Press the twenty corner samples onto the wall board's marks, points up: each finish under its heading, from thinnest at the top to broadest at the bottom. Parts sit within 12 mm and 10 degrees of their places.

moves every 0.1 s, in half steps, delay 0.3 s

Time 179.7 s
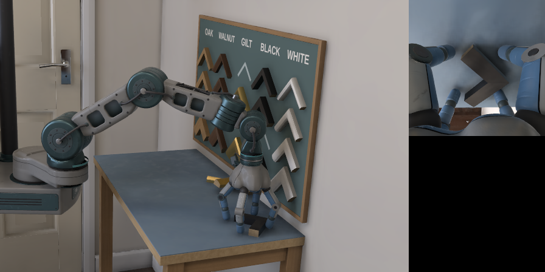C516 R539660605501600500593499462100t500441657i559500657m500560657r441500658e470577614

hold
hold
R500498500t500512500i488500500m500488500r512500500
R501496502
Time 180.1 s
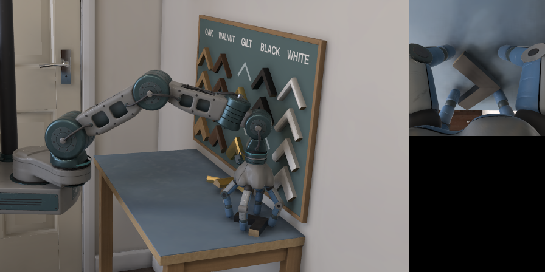C516 R540660607500600500593500462100t500441657i559500657m500560657r441500658e471577615

Rt500512500i488500500m500488500r512500500
Rt500500499i499500500m500497500r501500500
Rt500504499i496500499m500490498r504500499
R500498500t500508498i491500498m500483497r510500497
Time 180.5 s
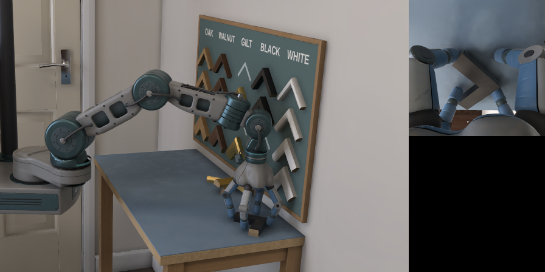C516 R540660608500600500593500462086t500449658i548500657m500554658r451500658e471577615

R500486500t500510498i489500498r511500497
R500472500503500497500t500514498i488500498m500481497r512500498
R489458504507502486500e457466479
R476452510513502473500e422442467
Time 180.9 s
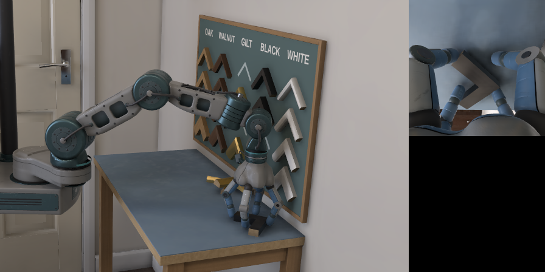C516 R540660608500600500593500462085t500448657i543500656m500552657r457500656e471577615

R473448519516500464500m500480496e405436467
R480450530516500464500
R486456536516500464500
R489462537517500463500
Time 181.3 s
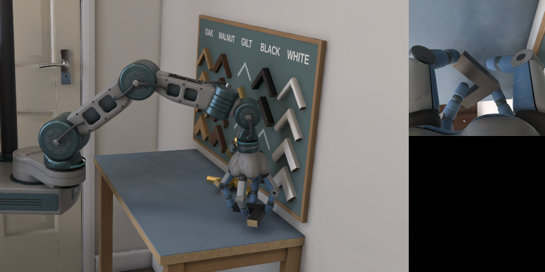C516 R538651609513599505592490461084t500450657i534500655m500553658r466500655e463570612

R489468537517500463500
R489472537517500463500
R490474539516500464500
R489476537516500464500
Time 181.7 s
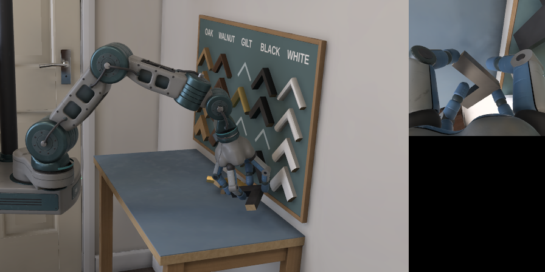C516 R536641618542589516585468458084t500450657i533500655m500553658r467500655e441558608

R489476537516500464500
R489474537515500462500
R489472537515498462500
R489472537516498464500
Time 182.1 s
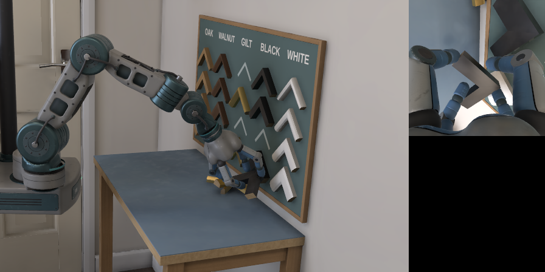C516 R534636626563573525574452454084t500450657i533500655m500553658r467500655e430554607

R491472536516500464500
R492470538516500464500
R493470537516500464500
R498468538516500464500
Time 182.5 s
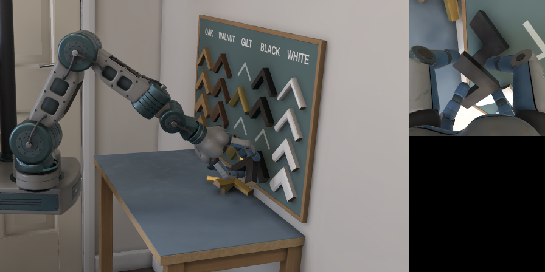C516 R533629634580551532559439448084t500450657i533500655m500553658r467500655e424553607

R503468540515500462500
R510468541515500462500
R523468540515500462500
R529470540516500464500e547542516
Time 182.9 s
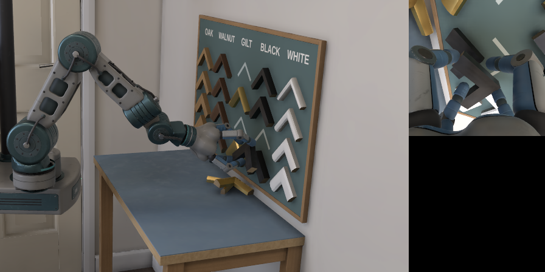C516 R533622642590524536542431441084t500450657i533500655m500553658r467500655e426555609

R521480526510500477500e530530511
hold
hold
hold
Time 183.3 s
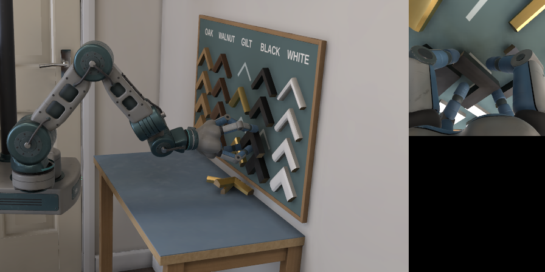C516 R537616649593501537526429435084t500450657i533500655m500553658r467500655e433560611

hold
R516502507500502500500
R529504512501506502500
R529504514
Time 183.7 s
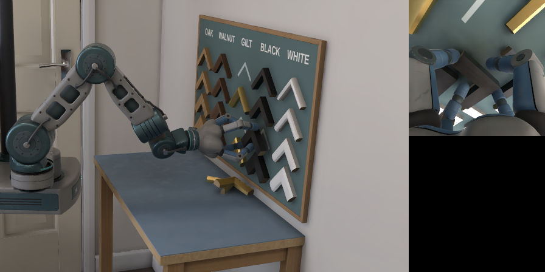C516 R537615649593499537525429434084t500450657i533500655m500553658r467500655e434561612

R521500509
R512498502
hold
hold
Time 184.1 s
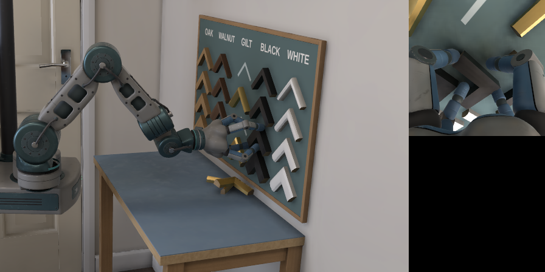C516 R542616651594500535524429433084t500450657i533500655m500553658r467500655e438561615

R506500500t500509499m500485498
R504500500t500503500m500495500
Rt500499500i501500500m500501500r499500500
Rt500497500i503500500m500503500r497500500
Rt500495500i506500501m500505500r494500501
R499500498t500488500i521500502m500511500r479500502
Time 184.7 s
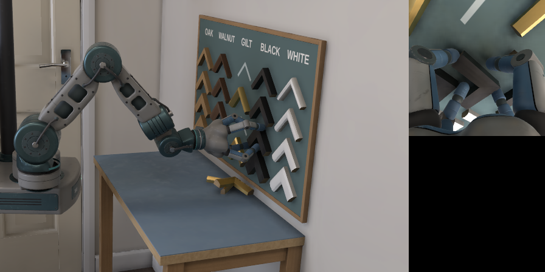C516 R542616651594500534524429433086t500448657i533500655m500553658r467500655e438561615

R482500492t500488500i521500502m500507500r479500502
R465500488t500492500i517500502m500501500r482500502
R471498488t500502500i509500501
R490500496t500505500
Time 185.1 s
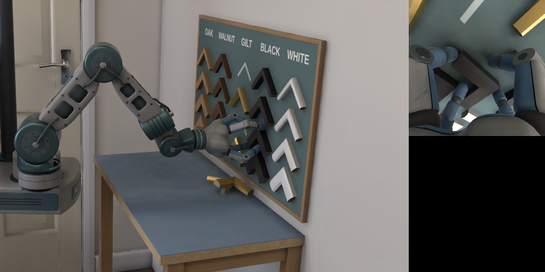C516 R542616651594500534524429433101t500440657i545500656m500560658r455500656e437561615

Rt500505500r498500500
Ri502500500
Rr499500500
R487506501497500508500t500488500i513500500m500511500r487500500
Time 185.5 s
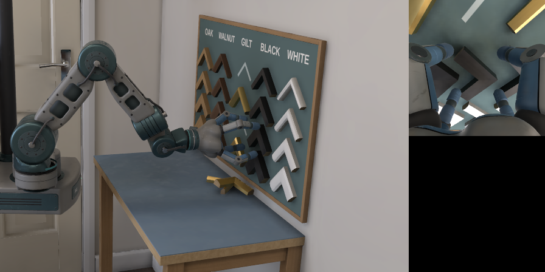C516 R538616649594500534524429433101t500439657i558500657m500560658r442500658e435560614

R465518499491498521500t500478500i523500500m500522500r477500500
R451526500487498531500
R454532503486500536500
R466532512485500538500
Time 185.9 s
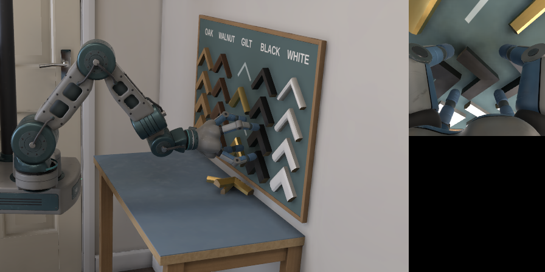C516 R534618649594507535529429436120t500430658i568500658m500568658r432500658e431557614

R472532516485500538500
R474530517485498538500
R477528518485498538500
R480526519484500536500
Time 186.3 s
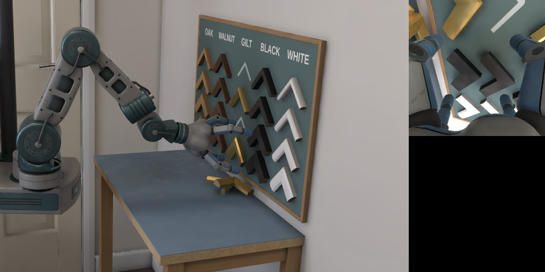C516 R527624651589531534545432442143t500419657i581500658m500581658r419500658e423552615

R479526522484500536500
R479526523485498538500
R480524521483498539500
R482522520483498537500
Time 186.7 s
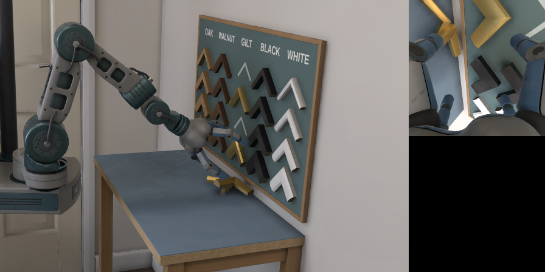C516 R521632655575559529564442450143t500419657i581500657m500581658r419500658e419548617

R483522522484498536500
R484522524485500538500
R484520524485500538500
R486518523484498536500
